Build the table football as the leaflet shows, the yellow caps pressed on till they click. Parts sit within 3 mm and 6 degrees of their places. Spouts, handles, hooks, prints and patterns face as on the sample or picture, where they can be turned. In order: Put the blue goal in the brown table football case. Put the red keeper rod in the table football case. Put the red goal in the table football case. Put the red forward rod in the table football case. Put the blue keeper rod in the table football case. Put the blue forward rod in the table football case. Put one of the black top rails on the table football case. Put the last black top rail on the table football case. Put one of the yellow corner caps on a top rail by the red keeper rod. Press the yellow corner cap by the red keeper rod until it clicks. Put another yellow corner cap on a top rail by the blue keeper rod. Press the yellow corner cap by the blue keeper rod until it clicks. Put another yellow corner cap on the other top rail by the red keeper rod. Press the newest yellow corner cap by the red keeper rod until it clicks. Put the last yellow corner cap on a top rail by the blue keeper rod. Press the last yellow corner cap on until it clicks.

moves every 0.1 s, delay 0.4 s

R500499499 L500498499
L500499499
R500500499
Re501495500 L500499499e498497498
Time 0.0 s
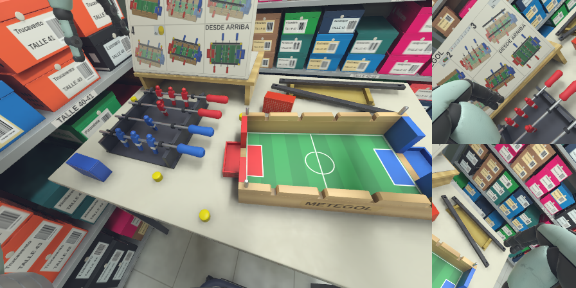C550 R575507290500600500530500595081t513490603i518589604m503590605e609494213 L452518322500600500470500405081t513510603i518411604m503410605e387518283 E518532

Re501491498 L500499499e497493496
Re501489497 L500499498e496491495
Re501490497 Le496491495
R501500500e501488497 Le496489494
Re501486496 Le495487493
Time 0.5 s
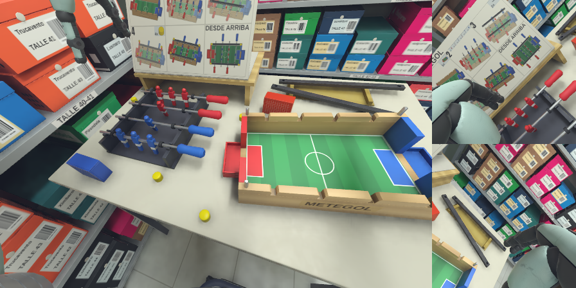C550 R575510291500600500530500595081t513490603i518589604m503590605e609494212 L452521324500600500470500405081t513510603i518411604m503410605e386519283 E518532

Re500483495 Le495485492
R500500499e500482496 Le495485492
Re500482496 Le496485493
Re500483497 Le496485494
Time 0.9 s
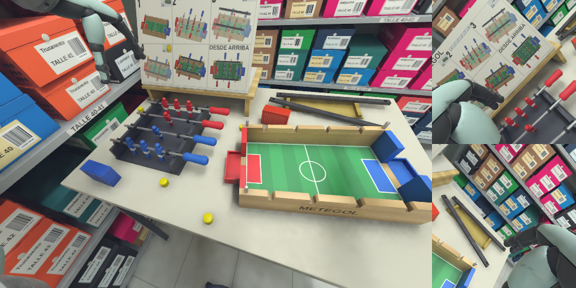C548 R577518296500600500530500595081t513490603i518589604m503590605e611497215 L454530329500600500470500405081t513510603i518411604m503410605e385522285 E518532

R500500499e500483498 Le497486495
Re499482497 Le497485495
Re499483498 Le498486496
Re499484499 Le498488497
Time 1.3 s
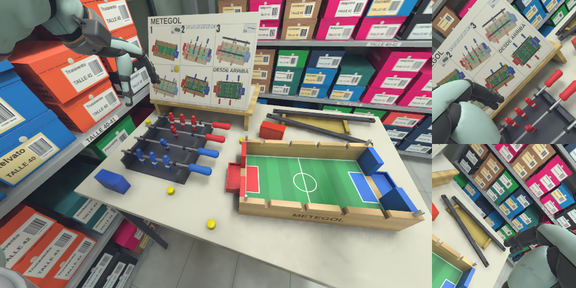C545 R579531302500600500531500595081t513490603i518589604m503590605e613501218 L456542335500600500469500405081t513510603i518411604m503410605e385527288 E518532

R500498499e499484499 Le498488497
Re499484500 L500498498e499488497
Re499484500 Le499488497
Re499484500 Le499489498
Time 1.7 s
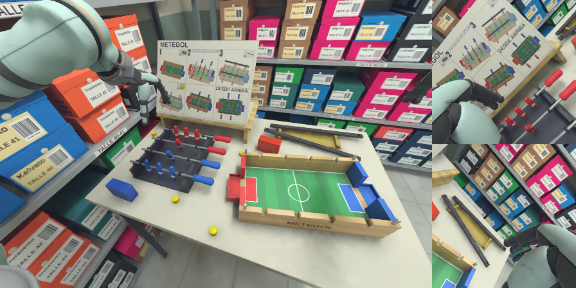C542 R581541307500600500531500595081t513490603i518589604m503590605e615505222 L458552341500600500469500405081t513510603i518411604m503410605e386532291 E518532

R500499498e499484500 Le499490498
R500498498e499487501 L500498499e500491499
Re499491501 Le500494500
Re499495501 Le500497500
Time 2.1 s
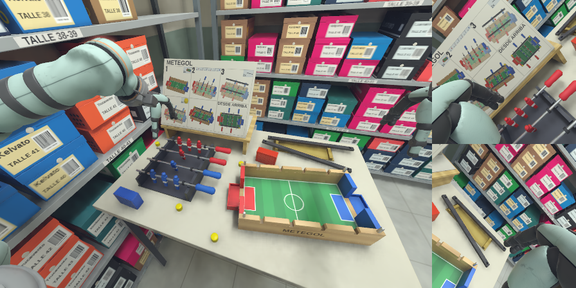C540 R583551312500600500531500595081t513490603i518589604m503590605e616508226 L460562346500600500469500405081t513510603i518411604m503410605e387536295 E518532

Re500497501 Le500498500
R500497499 L500497499
hold
hold
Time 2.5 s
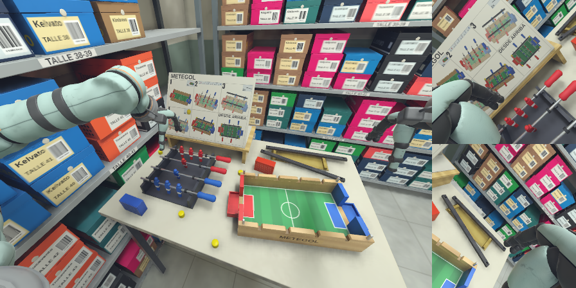C538 R584560316500600500531500595081t513490603i518589604m503590605e617511230 L462571350500600500469500405081t513510603i518411604m503410605e388541298 E518532

hold
hold
E497504
E484522
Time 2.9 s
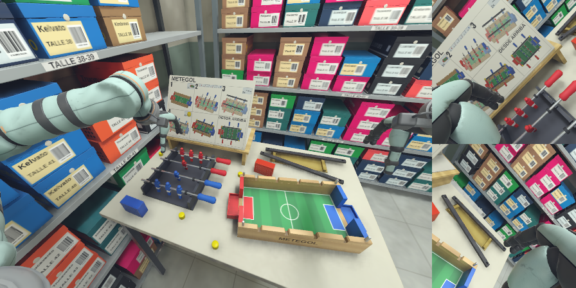C538 R584561317500600500532500595081t513490603i518589604m503590605e617511231 L462572351500600500469500405081t513510603i518411604m503410605e388541298 E518532

E465547
E452565
E455562
E471540
hold
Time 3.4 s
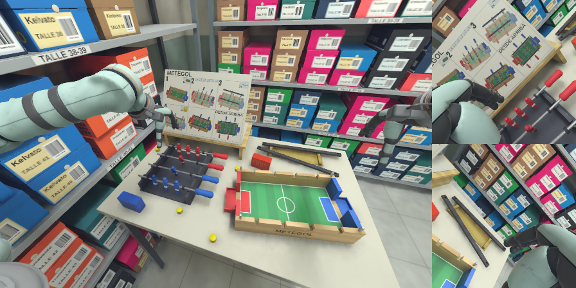C541 R581560320500600500528500596081t513490603i518589604m503590605e617510236 L458571350500600500472500404081t513510603i518411604m503410605e385540295 E516534

hold
hold
hold
hold
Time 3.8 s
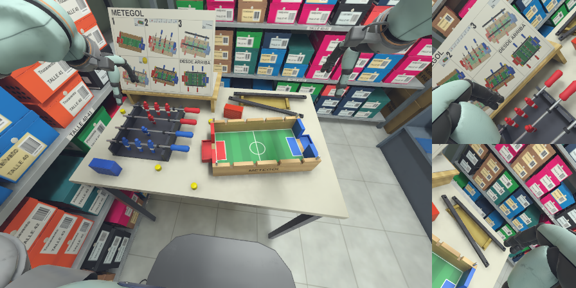C555 R564555337500600500511500599081t513490603i518589604m503590605e614505259 L437566344500600500489500401081t513510603i518411604m503410605e375535277 E506548

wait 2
Lt500504499i500495498m500498499
Lt499511494i500488493m500491495
Lt500517490i500484491m500488493
Lt500516488i500485489m500482488
Lt500511491i500488491
Li500491492m500491493
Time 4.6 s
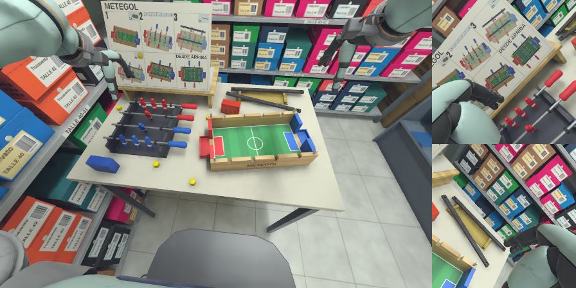C555 R563555337500600500510500599081t513490603i518589604m503590605e613505260 L436566344500600500490500401081t513512603i518408603m503409605e375535276 E506549

Li500495494
Lt500501499i500496495
Li500496495
Li500499498 B500499497
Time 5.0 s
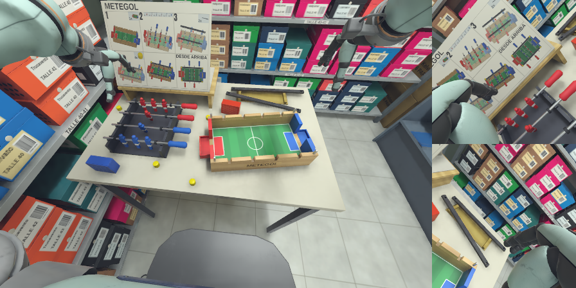C555 R563555337500600500510500599081t513490603i518589604m503590605e613505260 L436566344500600500490500401081t512530591i518394595m503391593e375535276 E506549

B501497487
B501494472
B502491458
B502488447
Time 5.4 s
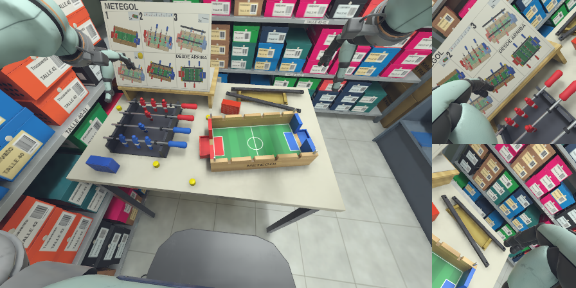C555 R563555337500600500510500599081t513490603i518589604m503590605e614505260 L436566344500600500490500401081t512531589i518389589m503389591e375535277 E506549

B502485438
B503484432
B503484431
B502485434
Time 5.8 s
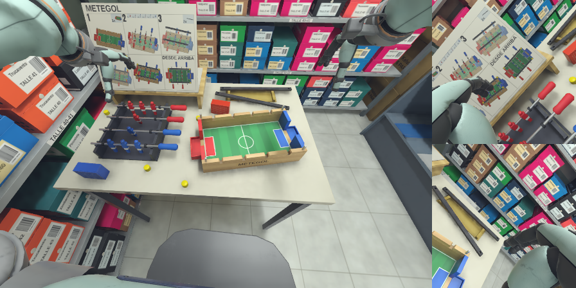C555 R563554337500600500510500599081t513490603i518589604m503590605e615505260 L437566344500600500490500401081t512531589i518390590m503389591e376535277 E506549

B502487441
B502489450
B501491462
B501494476
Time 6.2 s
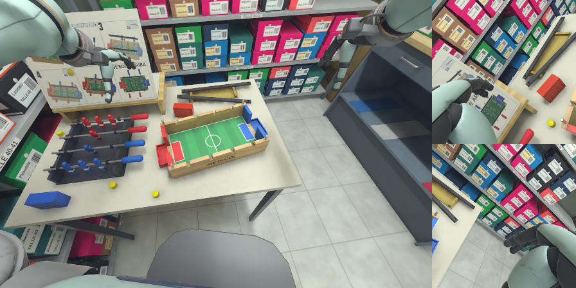C555 R563555337500600500510500599081t513490603i518589604m503590605e613505260 L436566344500600500490500401081t512531589i518390590m503389591e374535276 E506549

hold
hold
hold
hold
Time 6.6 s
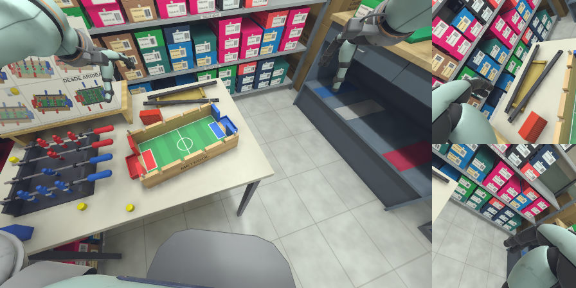C555 R563555337500600500510500599081t513490603i518589604m503590605e613505260 L436566344500600500490500401081t512531589i518390590m503389591e374535276 E506549

hold
hold
E503500
E520500
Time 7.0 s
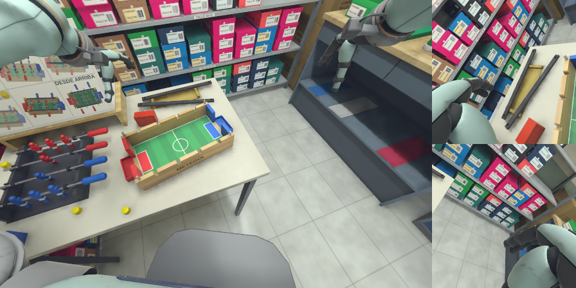C555 R563555337500600500510500599081t513490603i518589604m503590605e614505260 L436566344500600500490500401081t512531589i518390590m503389591e375535276 E506549

E550500
E584500
E609500
E618500
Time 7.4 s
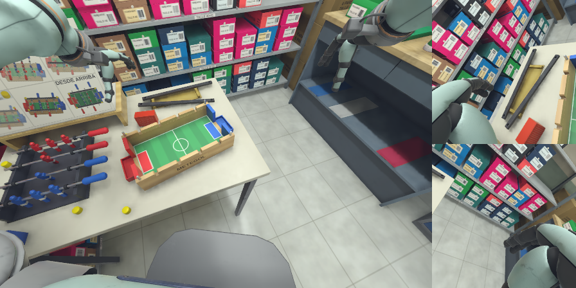C555 R564555336500600500511500599081t513490603i518589604m503590605e613505259 L437566345500600500489500401081t512531589i518390590m503389591e375535278 E506549

E609500
E583500
E548500
hold
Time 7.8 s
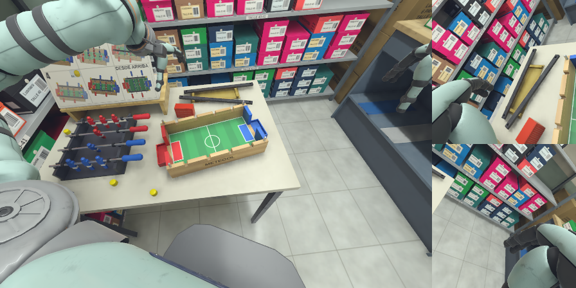C555 R592555313500600500540500592081t513490603i518589604m503590605e617505224 L473566357500600500460500408081t512531589i518390590m503389591e394535311 E523549

hold
hold
hold
hold
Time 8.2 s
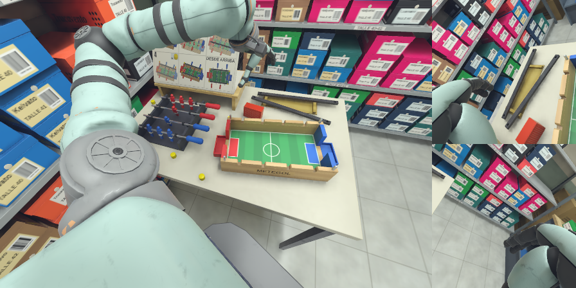C553 R617555268500600500573500568081t513490603i518589604m503590605e605506177 L526566357500600500427500432081t512531589i518390590m503389591e435536346 E547549

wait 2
Re500499501 Le505513503
Le507524505
Le509528505
Le512532505
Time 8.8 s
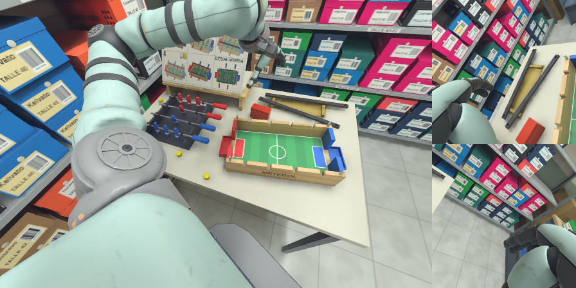C553 R618555267500600500574500567081t513490603i518589604m503590605e604506176 L528566356500600500426500433081t512531589i518390590m503389591e437536347 E548549

Le514532504
hold
hold
hold
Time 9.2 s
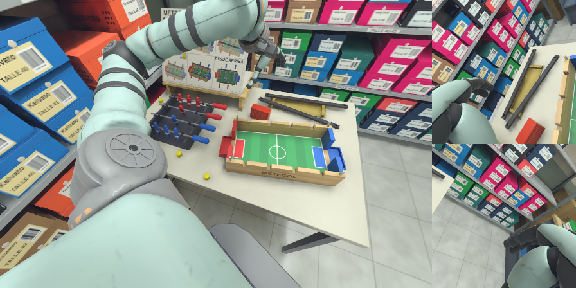C553 R618555267500600500574500567081t513490603i518589604m503590605e604505176 L528566356500600500426500433081t512531589i518390590m503389591e441547349 E548549

L491501498500502500500t500497503i500505504m500505504e494506498
L482505498500505500500t500491507i500510508m500510508e482507494
L469509498500508501500t500489508i500512509m500512509e466506488
L457513498499511502500t500491506i500506504m500506504e454507481
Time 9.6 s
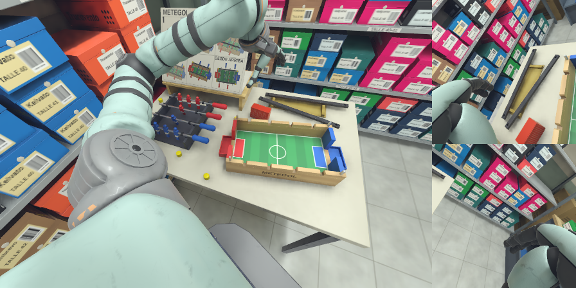C553 R618555266500600500574500567081t513490603i518589604m503590605e604505175 L528566356500600500426500433081t512531589i518390590m503389591e442551349 E548549

L451516497499513502500t500496503m500501500e453517476
L450517496499514502500t500499500i500506502m500503500e459530473
L449517497499515502500t500506496i500502501m500503501e465537470
L449517497499514502500t500501499i500501501m500502502e471537468
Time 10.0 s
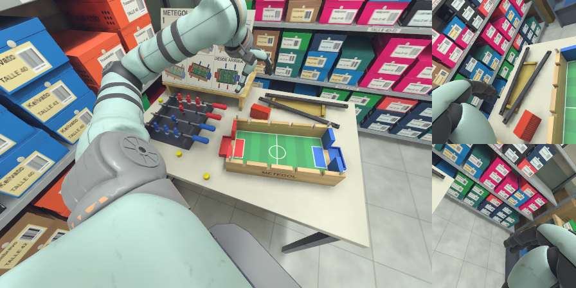C553 R618555267500600500574500567081t513490603i518589604m503590605e604505175 L518570356499600500420499440081t512523596i518400598m503399599e433554346 E548549

L449517497499514503500t500494503i500500501m500501500e474534467
L448517497499514503500t501481507i500510503m500505501e478528467
L449517497499514503500t500499500i501500500m500500501e481522468
L449517496499514503500t500498501i500503501m500501501e483517469
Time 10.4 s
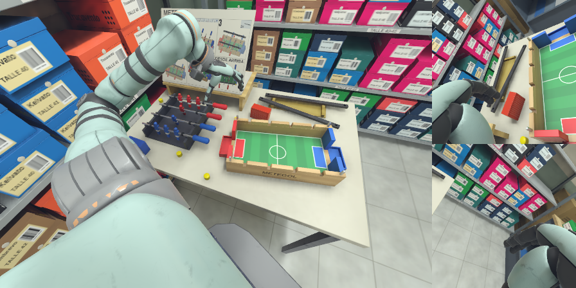C553 R618555267500600500574500567081t513490603i518589604m503590605e604505176 L493579355497600499408497461081t513523596i517403599m503402600e411571330 E548549

L449517496500514503500t500488503i500509503m500505501e485513470
L449517497500514503500t500503500i500497499m500499500e486509472
L449517497499514503500t500507498e487504474
L449518496499514503500t500511496e488502476
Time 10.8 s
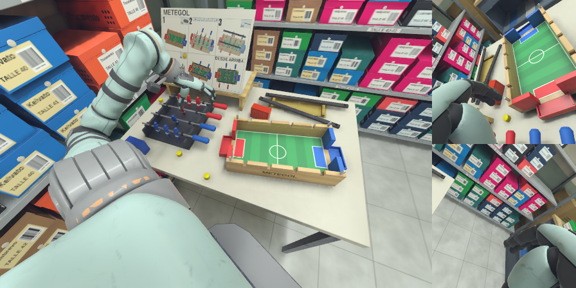C553 R618555267500600500574500567081t513490603i518589604m503590605e604505176 L473586354495600499402495479081t513513600i518407601m503404601e404580318 E548549

L449518496500514503500e490500479
L450517497500515503500e487493480
L450517497500515503500e485486482
L449518496500514503500e484481483
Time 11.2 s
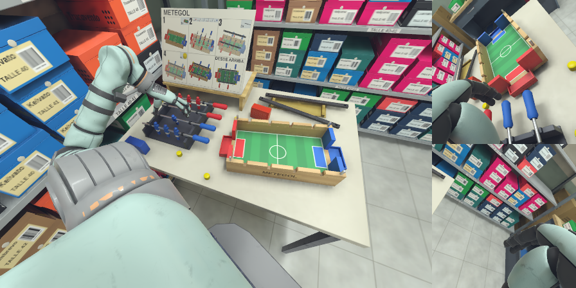C553 R618555267500600500574500567081t513490603i518589604m503590605e604506176 L450594353492600500400492500081t513515601i518405600m503403601e398585305 E548549

L449517496501514502500e486481485
L452517496501514502500e490484490
L460521497500511502500e495492494
L471524498500508502500e499499497
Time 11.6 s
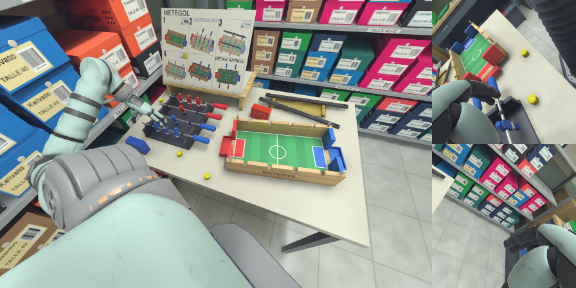C553 R618555267500600500574500567081t513490603i518589604m503590605e604505176 L424603352488599503404488525081t513519599i518403600m503403601e390580294 E548549

L484522498e500502497
L495516498500502501500
L499508498
hold
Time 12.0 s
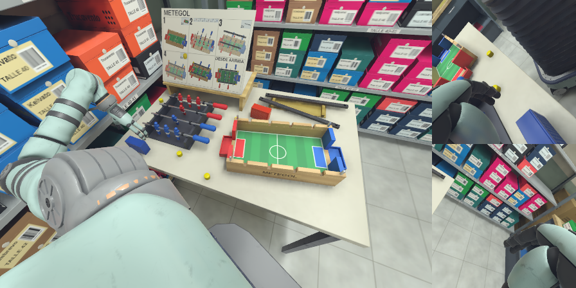C553 R618555267500600500574500567081t513490603i518589604m503590605e605506176 L407613352488599506410486541081t513519599i518403600m503403601e388576291 E548549

hold
hold
hold
hold
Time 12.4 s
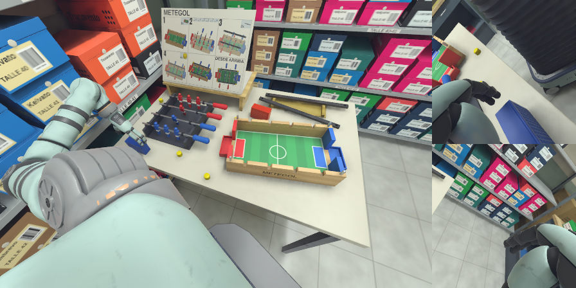C553 R618555267500600500574500567081t513490603i518589604m503590605e604505176 L405618351487599506411485542081t513519599i518403600m503403601e388577290 E548549

L500497498
hold
L500497498
hold
L500498499
L500499499
L501505499501499500500
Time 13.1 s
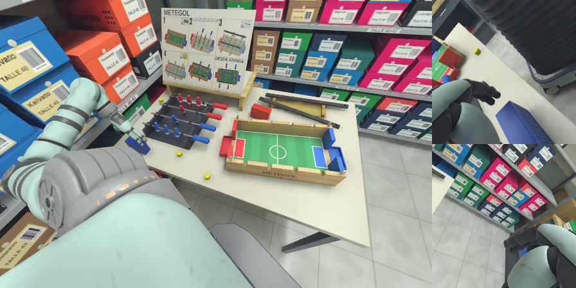C553 R618555267500600500574500567081t513490603i518589604m503590605e605505176 L405617351487599506410485542081t513519599i518403600m503403601e388577290 E548549

L502512499t500497501i500501501m500502501
L502514499t500495503i500504503m500505503
L501512499i500505503m500505503
L500506499i500507504m500505503
Lt500495502i500507503m500505502
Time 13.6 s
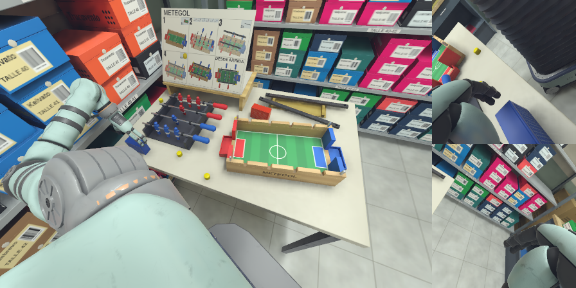C553 R618555267500600500574500567081t513490603i518589604m503590605e605505176 L405619351487599506410485541081t513519599i518403600m503403601e388578290 E548549

Lt500494502m500506501
L500498498t500495502i500504501m500505500
Lt500498501i500503501m500505500
Lt500502499m500506500
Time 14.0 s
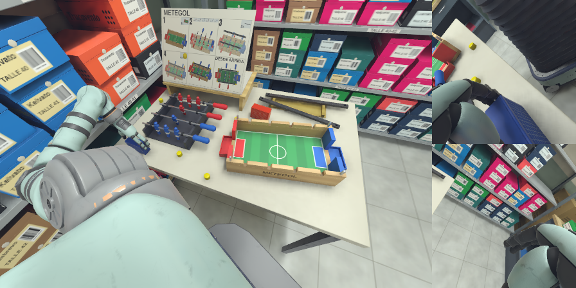C553 R618555267500600500574500567081t513490603i518589604m503590605e605505176 L406624351487599507410485541081t513514602i518408603m503408604e390582289 E548549

Lm500506500
Li500501500m500506500
Lt500492503i500503501m500500501
Lt500486504i500505501
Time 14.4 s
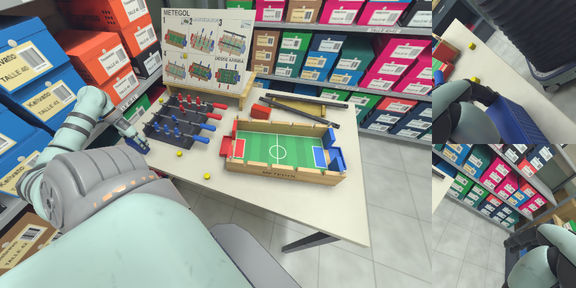C553 R618555267500600500574500567081t513490603i518589604m503590605e604505176 L406624351487599507410485541081t512511603i518413605m503415605e390582289 E548549

Lt500484504i500507501m500502500
L500492499m500504500
L500483499t501488503i500506502m500505500
L501470499500499500500i500507502m500506500
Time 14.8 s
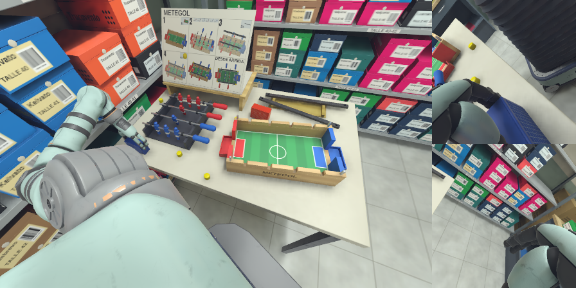C553 R618555267500600500574500567081t513490603i518589604m503590605e604505176 L406624351487599507410485541081t512511603i518415606m503417606e390582289 E548549

L504459498t500490503e490475501
L516460496500496500500e492478500
L530467495501492500500
L542478494501489500500
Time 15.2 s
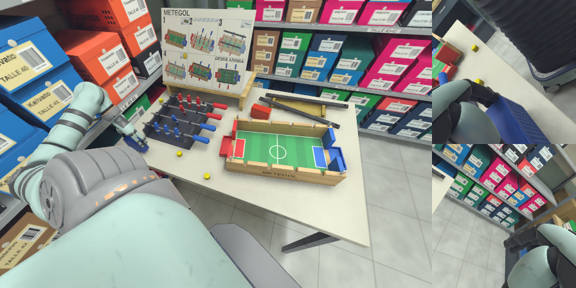C553 R618555267500600500574500567081t513490603i518589604m503590605e605505176 L406619351487599507410485541081t512509604i518415606m503416605e389580289 E548549

L550487493501487500500
L553492493501485500500
L554493493501485500500e506510510
L554494493501486499500e507507515
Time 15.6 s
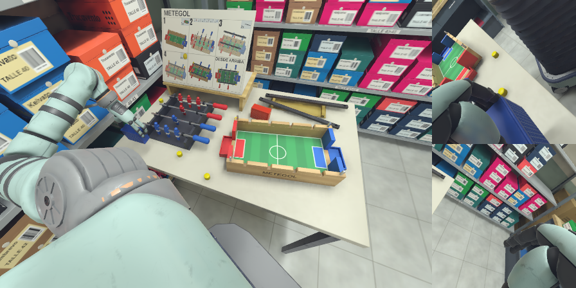C553 R618556267500600500574500567081t513490603i518589604m503590605e605506176 L416604350485599506407484533081t512510603i518417606m503417605e385570289 E548549

L555493493501486499500e507503519
L555493493501485500500
L554493493501485500500
L554493493501485500500
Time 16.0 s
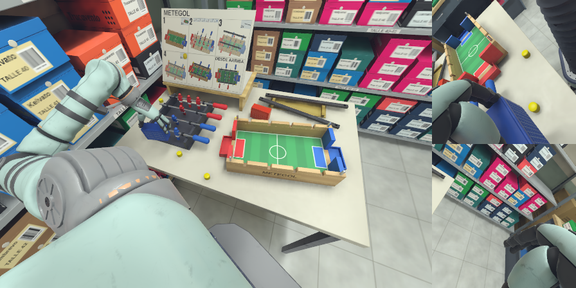C553 R618555267500600500574500567081t513490603i518589604m503590605e604505176 L439601347482598504402482512081t512510603i518417606m503417605e386572292 E548549

L554493493501486500500
L555493493501486499500e525478545
L555493493501486499500
L550493493501487500500
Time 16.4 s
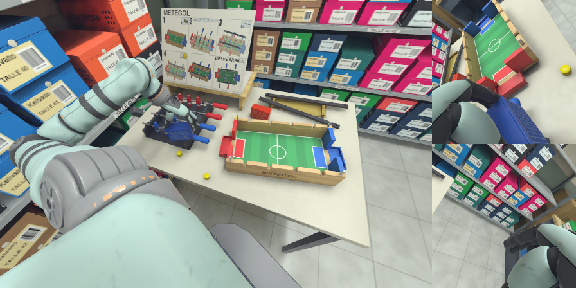C553 R618555267500600500574500567081t513490603i518589604m503590605e604505176 L463599345480598501403480489081t512510603i518417606m503417605e390570303 E548549

L545494493501488500500
L539494495501489499500e540447529
L528494497501491499500
L522495498501493499500
